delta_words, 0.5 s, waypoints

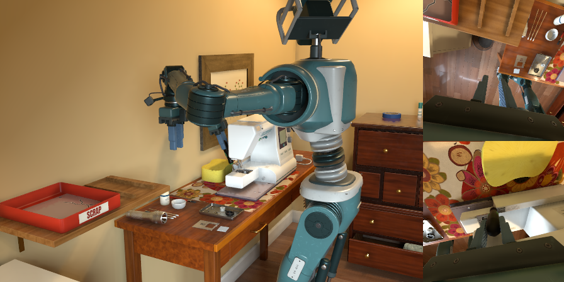R 54 434 1913, 33 94 -1, 38 -12 92, 25. L -112 287 1286, 0 100 1, 48 0 88, 24. Base. Camera 1382, 0 21 98, 100 2 0

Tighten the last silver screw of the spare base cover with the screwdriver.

R right 2 down 2 away 2 tipaway 20 cw 60 close 25 L right 0 open 1 B500500500
